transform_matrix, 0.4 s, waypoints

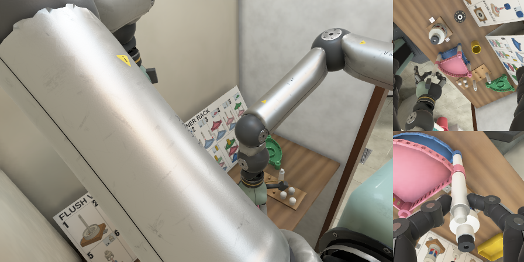R 401 1 211, -1 2 -100, -87 50 2, 12, tips 0 -15 143, 23 77 145, 0 15 145, -23 77 145. L 597 173 536, -1 0 -100, 88 -47 -1, 126, tips 0 76 145, 23 -74 147, 0 -74 147, -23 -74 147. Base. Camera 80 309 916, 68 -36 -64, -55 -83 -12
right matrix: -0.496 -0.868 -0.008 0.401 -0.868 0.496 0.022 0.001 -0.015 0.017 -1.000 0.211; gripper: 0.012; thumb: 0.000 -0.015 0.143; index: 0.023 0.077 0.145; middle: 0.000 0.015 0.145; ring: -0.023 0.077 0.145
left matrix: 0.469 0.883 -0.007 0.597 0.883 -0.469 0.000 0.173 -0.003 -0.007 -1.000 0.536; gripper: 0.126; thumb: 0.000 0.076 0.145; index: 0.023 -0.074 0.147; middle: 0.000 -0.074 0.147; ring: -0.023 -0.074 0.147
base: 0.000 0.000 0.000

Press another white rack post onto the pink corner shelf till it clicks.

right matrix: -0.497 -0.868 -0.015 0.401 -0.868 0.497 0.017 0.000 -0.007 0.021 -1.000 0.216; gripper: 0.000; thumb: 0.000 0.014 0.127; middle: 0.000 -0.030 0.115
left matrix: 0.469 0.883 -0.009 0.600 0.883 -0.469 0.000 0.174 -0.004 -0.008 -1.000 0.535
